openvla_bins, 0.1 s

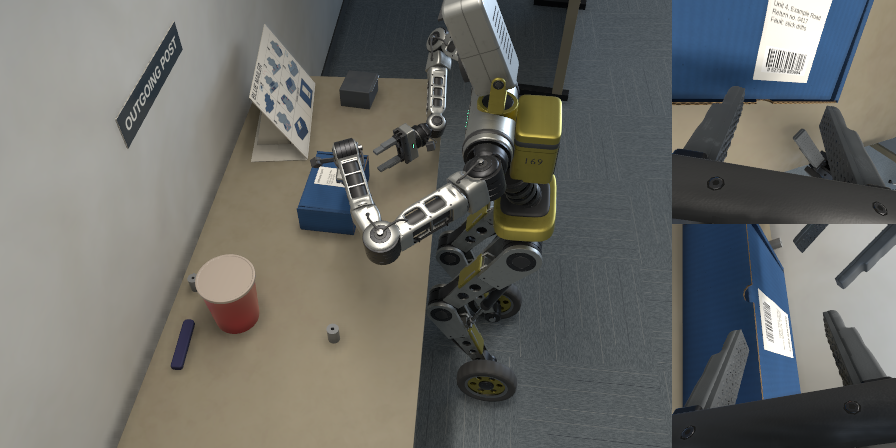R 132 -193 2024, -83 52 -21, -22 -65 -73, 60. L 35 -152 1943, 5 16 99, 14 -98 16, 60. Base. Camera 1501, -8 -67 -73

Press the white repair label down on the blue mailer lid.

132 122 129 127 118 118 139 129 131 113 128 128 128 139 128 128 128
